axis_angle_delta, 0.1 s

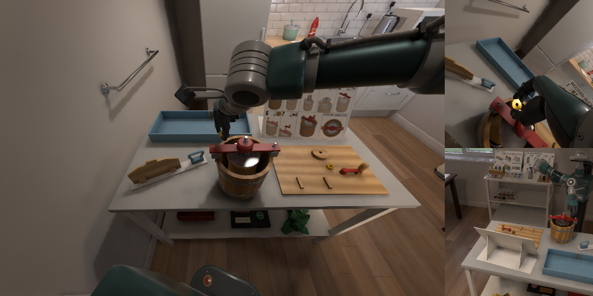R 441 137 255, 0 0 -100, 83 56 0, 20, tips 15 28 124, 24 63 126, 6 63 125, -10 42 56, -22 42 51. Base. Camera 128 26 541, 64 23 -73, 34 -94 0

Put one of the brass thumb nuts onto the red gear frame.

position: 0.0 0.0 -1.3; rotation: 0.08 0.05 1.00 0.6; gripper: 0.5; thumb: 0.1 1.4 -0.4; index: -0.1 -0.8 -0.2; middle: 0.0 -0.8 -0.3; ring: 0.0 0.0 0.0; little: 0.0 0.0 0.0
base: 0.0 0.0 0.0
